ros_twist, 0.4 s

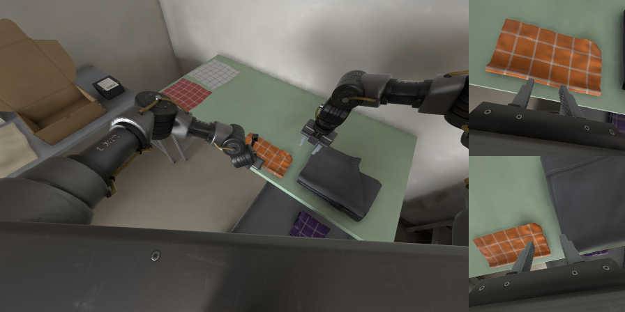R 536 -290 941, 3 1 -100, -62 -79 -3, 50. L 518 -76 850, 44 -31 -84, -56 -83 1, 50. Base. Head 3 58. Camera 119 3 1512, 53 3 -85, 5 -100 0

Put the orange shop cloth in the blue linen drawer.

right_twist: {linear: {x: -0.002, y: -0.004, z: 0.001}, angular: {x: 0.00, y: 0.00, z: -0.01}}
right_gripper: {position: 0.050}
left_twist: {linear: {x: -0.002, y: -0.003, z: 0.000}, angular: {x: 0.00, y: 0.00, z: 0.00}}
left_gripper: {position: 0.050}
cmd_vel: {linear: {x: 0.000, y: 0.000}, angular: {z: 0.000}}
head: {pan: 0.00, tilt: 0.00}
